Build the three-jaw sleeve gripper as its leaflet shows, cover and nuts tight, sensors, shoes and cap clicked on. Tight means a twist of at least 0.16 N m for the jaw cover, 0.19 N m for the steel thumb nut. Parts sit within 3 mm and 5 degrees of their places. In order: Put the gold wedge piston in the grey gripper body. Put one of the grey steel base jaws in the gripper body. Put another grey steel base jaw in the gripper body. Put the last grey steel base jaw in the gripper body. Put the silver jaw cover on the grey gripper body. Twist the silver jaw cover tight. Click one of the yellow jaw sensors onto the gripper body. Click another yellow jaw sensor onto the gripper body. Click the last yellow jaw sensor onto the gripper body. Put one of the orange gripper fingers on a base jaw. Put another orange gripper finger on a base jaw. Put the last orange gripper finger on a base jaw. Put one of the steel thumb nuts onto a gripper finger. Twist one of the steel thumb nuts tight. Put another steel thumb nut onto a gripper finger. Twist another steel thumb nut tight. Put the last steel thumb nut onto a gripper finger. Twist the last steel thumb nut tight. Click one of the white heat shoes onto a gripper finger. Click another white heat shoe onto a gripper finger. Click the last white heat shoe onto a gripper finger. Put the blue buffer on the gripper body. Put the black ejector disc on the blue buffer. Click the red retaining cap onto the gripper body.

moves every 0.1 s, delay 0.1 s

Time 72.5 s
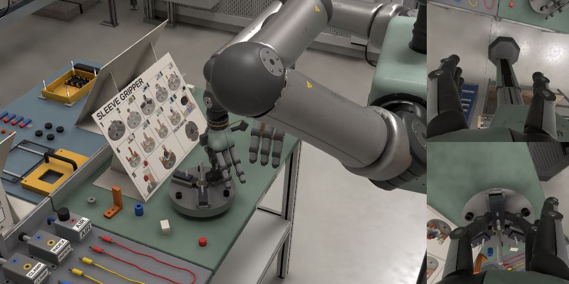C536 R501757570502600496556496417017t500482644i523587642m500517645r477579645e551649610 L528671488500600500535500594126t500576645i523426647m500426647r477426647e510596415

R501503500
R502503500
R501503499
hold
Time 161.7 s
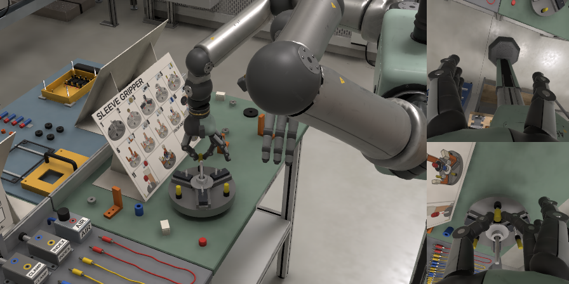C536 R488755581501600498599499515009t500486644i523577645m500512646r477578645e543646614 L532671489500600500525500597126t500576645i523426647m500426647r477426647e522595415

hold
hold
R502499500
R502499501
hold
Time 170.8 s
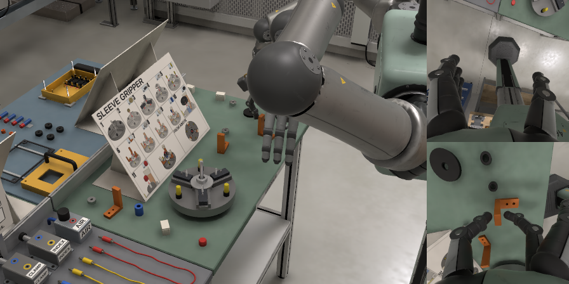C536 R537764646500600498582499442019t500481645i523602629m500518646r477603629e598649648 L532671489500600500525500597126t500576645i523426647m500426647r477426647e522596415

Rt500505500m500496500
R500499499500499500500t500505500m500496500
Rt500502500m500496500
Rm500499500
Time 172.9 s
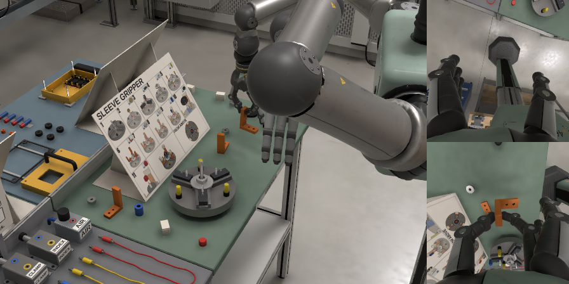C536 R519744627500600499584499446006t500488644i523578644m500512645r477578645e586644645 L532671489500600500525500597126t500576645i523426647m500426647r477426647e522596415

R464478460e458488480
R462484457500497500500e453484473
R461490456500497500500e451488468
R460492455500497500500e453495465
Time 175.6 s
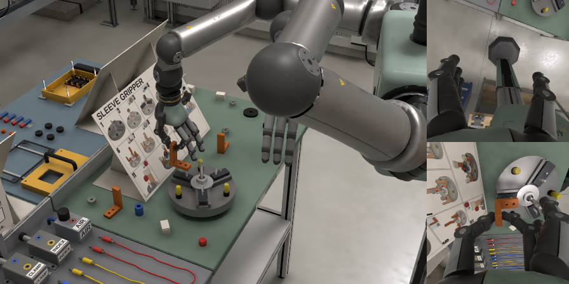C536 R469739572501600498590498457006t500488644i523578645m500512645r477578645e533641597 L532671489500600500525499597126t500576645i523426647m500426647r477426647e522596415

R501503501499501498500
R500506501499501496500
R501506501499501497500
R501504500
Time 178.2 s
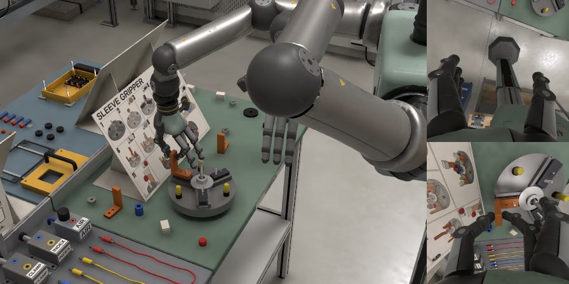C536 R468747572505600497589494455010t500486644i523578645m500514646r477578645e531647592 L532671489500600500525499597126t500576645i523426647m500426647r477426647e522596415

Rt500493500i500509496m500505500r500509495
Ri500513493m500506500r500517491
Rt500495501i500514492m500503501r500515491
R501497500i500513491r500512492
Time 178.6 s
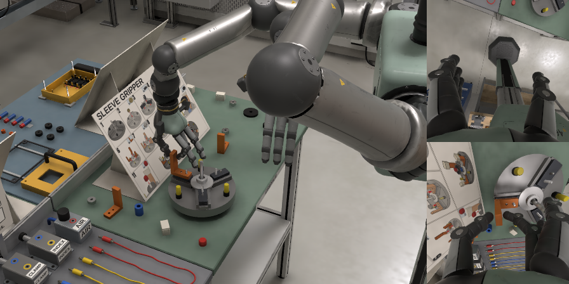C536 R468746572505600497589494455019t500482644i523585641m500518646r477586641e531647593 L532671489500600500525499597126t500576645i523426647m500426647r477426647e522596415

R501488500i500511492r500509493
R503477502500502500500i500508493r500508494
R511472513500511500500i500505496e508482519
R521475526501521501500t500498500m500501500e516480533
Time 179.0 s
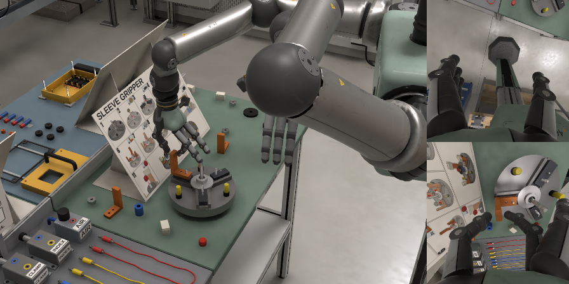C536 R468741573505600497589494454022t500480645i523599632m500519647r477600631e532644594 L532671489500600500525499597126t500576645i523426647m500426647r477426647e522596415

R529487537501531501500i500502499e524486544
R533500542500536500500t500499500e527502545
R535510544500537500500e529507542
R533514543501537501500e529504536
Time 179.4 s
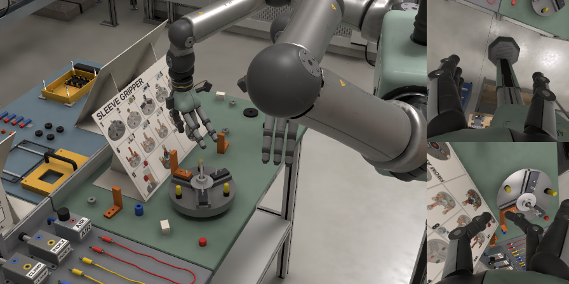C536 R477735584503600497567496426024t500478645i523603629m500520647r477602629e542639613 L532671489500600501525499597126t500576645i523426647m500426647r477426647e522596415

R534517542501538500500e530507533
R533516540501537500500
R533519540501536500500
R529521537501533500500
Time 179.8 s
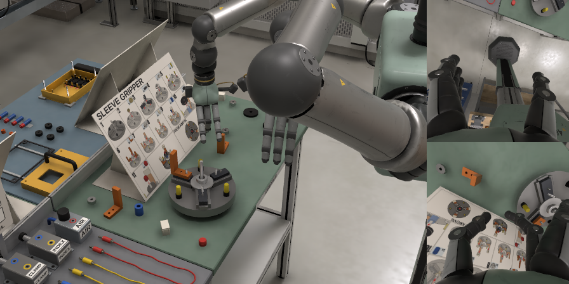C536 R493743606501600497510497401024t500478645i523603629m500520647r477602629e556642629 L532671489500600500525500597126t500576645i523426647m500426647r477426647e522596415

R522522528501525500500
R515520518501516500500
R507514508501508500500
R502508501
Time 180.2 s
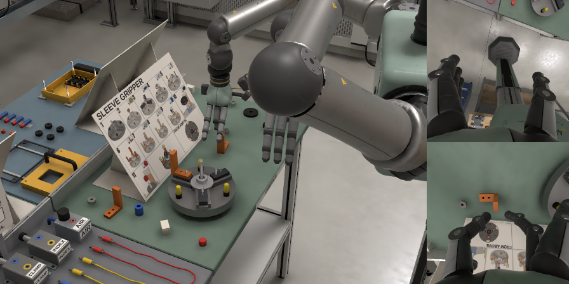C536 R503752618501600498471499404024t500478645i523603629m500520647r477602629e566648636 L532671490500600500525500597126t500576645i523426647m500426647r477426647e522596415

R501503498
hold
hold
R501499500
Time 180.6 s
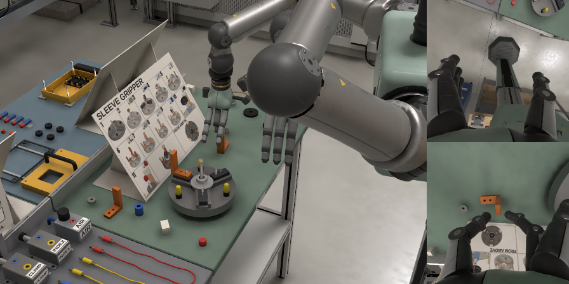C536 R503754619501600499469499405024t500478645i523603629m500520647r477602629e566649636 L532671489500600500525500597126t500576645i523426647m500426647r477426647e522596415

hold
hold
hold
hold
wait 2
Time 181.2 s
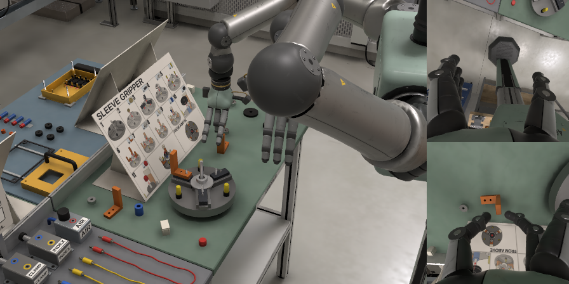C536 R503754619501600499469499405024t500478645i523603629m500520647r477602629e566649636 L532671489500600500525500597126t500576645i523426647m500426647r477426647e522596415

R501498498
hold
R500499498
hold
R501499499
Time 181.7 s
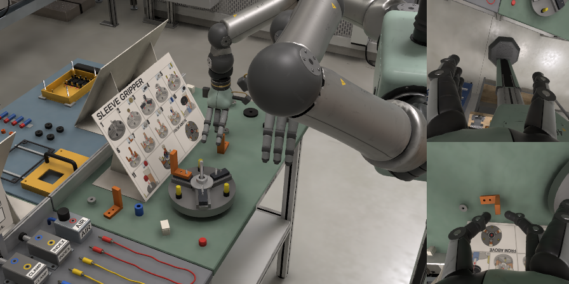C536 R503754619501600499469499405024t500478645i523603629m500520647r477602629e566649636 L532671489500600500525500597126t500576645i523426647m500426647r477426647e522596415

R501500500
R501506500499500500500
R501513500
R501516499
R501515499
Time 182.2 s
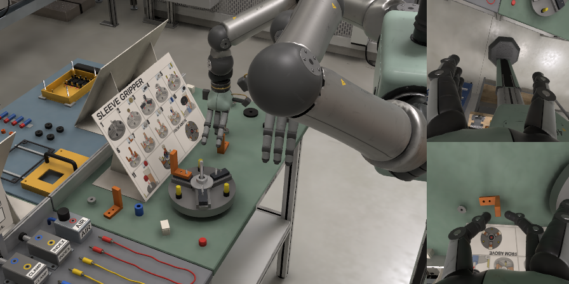C536 R503757619501600498469498405024t500478645i523603629m500520647r477602629e565651635 L532671489500600500525500597126t500576645i523426647m500426647r477426647e522596415

R501512499
R501507499500500501500t500502500m500498500
R501503499t500505500m500495500
Rm500495500
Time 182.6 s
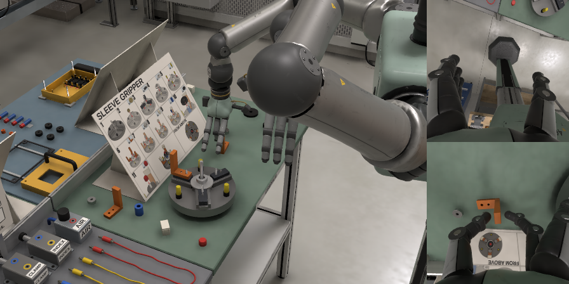C536 R503763619501600498469498405024t500478645i523603629m500520647r477602629e564654635 L532671489500600500525500597126t500576645i523426647m500426647r477426647e522596415

R501500499t500505500m500495500
Rt500505500m500495500
Rt500505500m500495500
Rt500505500m500495500
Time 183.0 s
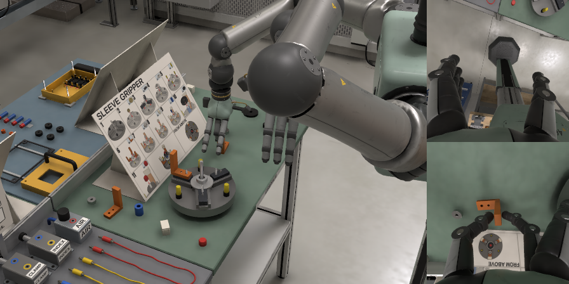C536 R503764619500600498469498405012t500484645i523603629m500514647r477602629e565654635 L532671489500600500525500597126t500576645i523426647m500426647r477426647e522596415

Rt500501500m500498499
Rt500507497i500499501m500487494r500499501
Rt500515493i500496504m500476487r500496504
Rt500520489i500492506m500469482r500493506
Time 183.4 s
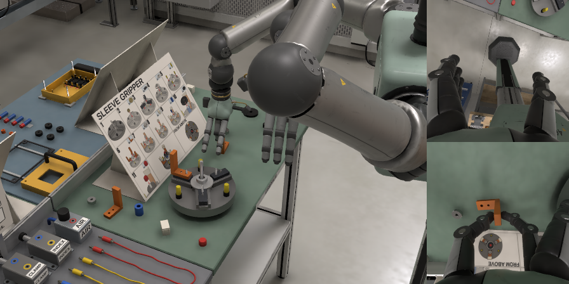C536 R503764619500600498469498405007t500486645i523602630m500511646r477602630e565654635 L532671489500600500525500597126t500576645i523426647m500426647r477426647e522596415

Ri500493506m500471483r500493506
Rt500520490i500494505m500470483r500493505
Rt500519491i500493505r500493505
Ri500494504
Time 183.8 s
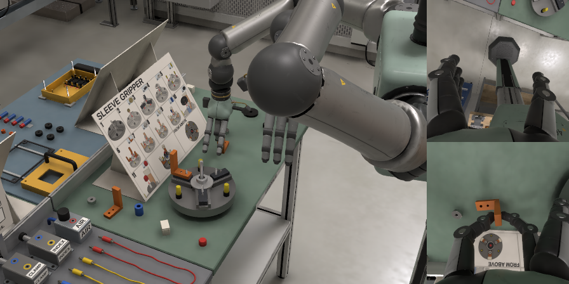C536 R503764619500600498469498405005t500488644i523595635m500511646r477595636e565654635 L532671489500600500525500597126t500576645i523426647m500426647r477426647e522596415

Rr500494504
R501498499i500495503r500495503
R501494499
R501489498500497500500i500495503r500497502e498491499
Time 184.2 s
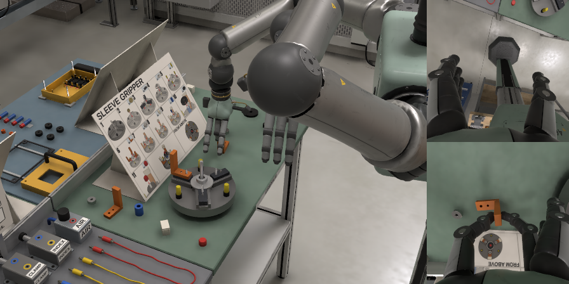C536 R503763619500600498469498405006t500487644i523588641m500511646r477587641e565654635 L532671489500600500525500597126t500576645i523426647m500426647r477426647e522596415

R502481490500485500500i500496502r500497502
R502473481500472500500
R503473477500464500500i500498501r500499500
R503478476500462501500i500497501
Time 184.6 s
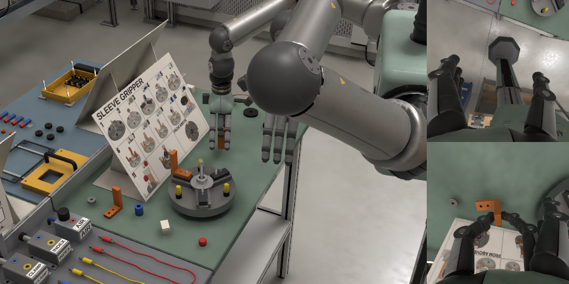C536 R503756615501600497491498400006t500487644i523583643m500511646r477584643e565649635 L532671489500600500525500597126t500576645i523426647m500426647r477426647e522596415

R504482475500462500500
R503484475500462500500r500498501
R502484476500462500500i500497501r500496502e491485493
R503485476500462500500e491483492
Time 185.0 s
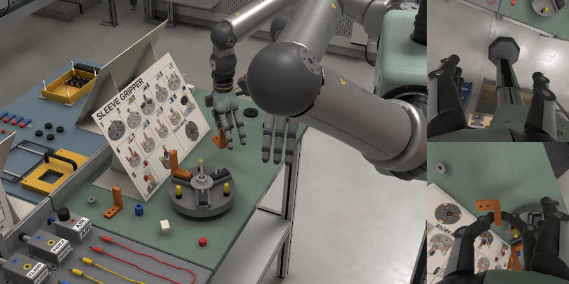C536 R504747603501600498554498416005t500487644i523580644m500511646r477583643e563643634 L532671489500600500525500597126t500576645i523426647m500426647r477426647e522596415

R503485475500461500500
R504485475500461500500
R503484475500461500500
R503485476500462500500
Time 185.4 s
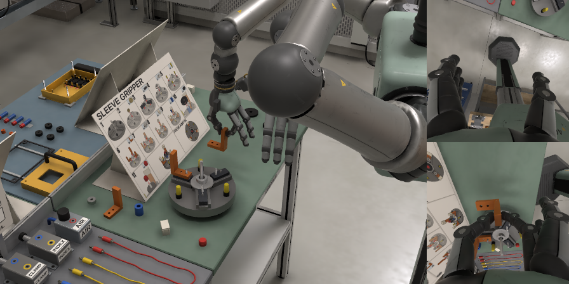C536 R506741593501600498592499460005t500487644i523578645m500511646r477580644e560636631 L532671489500600500525500597126t500576645i523426647m500426647r477426647e522596415

R503486476500462500500r500498500
R503488476500462500500
R504490475499461500500e488486486
R503494476499464500500e488487486
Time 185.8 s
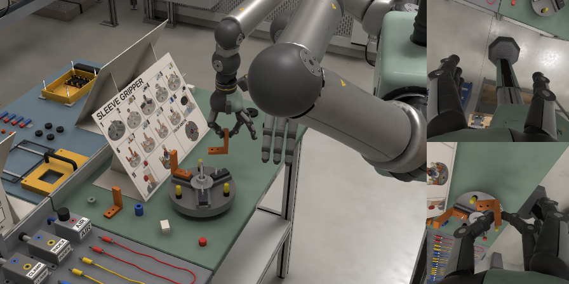C536 R507736582501600499598499518005t500487644i523578645m500511646r477578645e556631627 L532671489500600500525500597126t500576645i523426647m500426647r477426647e522596415

R503500481500470500500e490496490
R503506487500478500500e492503493
R502508493500489500500e494504495
R501507498
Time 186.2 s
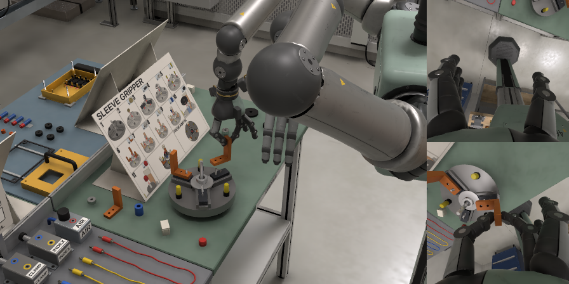C536 R508737575502600499583499555005t500487644i523578645m500511646r477578645e552628622 L532671489500600500525500597126t500576645i523426647m500426647r477426647e522596415

R501504500
hold
hold
hold
R501498499500499501500
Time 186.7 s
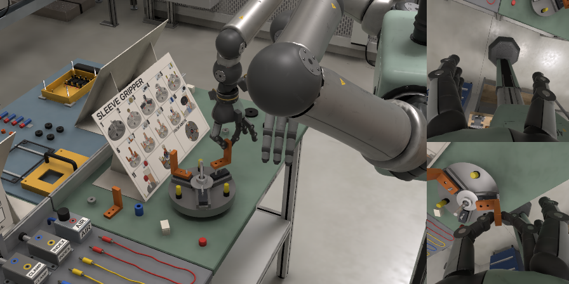C536 R508739575502600499583499556005t500487644i523578645m500511646r477578645e551629621 L532671489500600500525500597126t500576645i523426647m500426647r477426647e522596415

hold
R501499500500500500500
hold
hold
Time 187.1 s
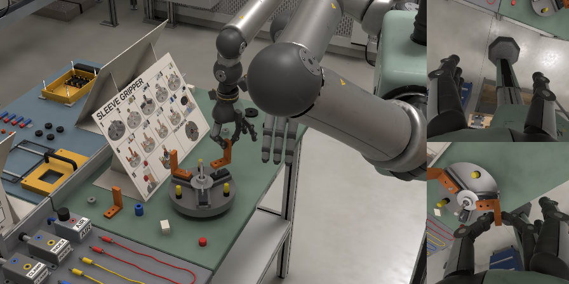C536 R508739575501600499583500556005t500487644i523578645m500511646r477578645e551629621 L532671489500600500525500597126t500576645i523426647m500426647r477426647e522596415

hold
R501501499501500499500
R500504499502500498500
R500505499
R501504499
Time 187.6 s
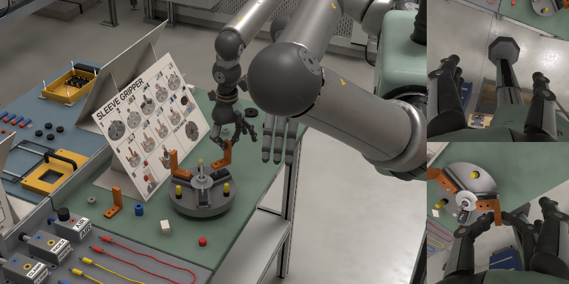C536 R507740575503600500583498556005t500487644i523578645m500511646r477578645e550630620 L532671489500600500525500597126t500576645i523426647m500426647r477426647e522596415

R501503500
R502503500
R502502500
hold
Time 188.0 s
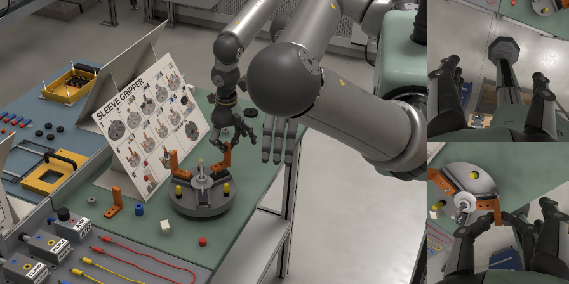C536 R507742575503600500583497556005t500487644i523578645m500511646r477578645e549631619 L532671489500600500525500597126t500576645i523426647m500426647r477426647e522596415

hold
R501502500
R501504500
R501504500
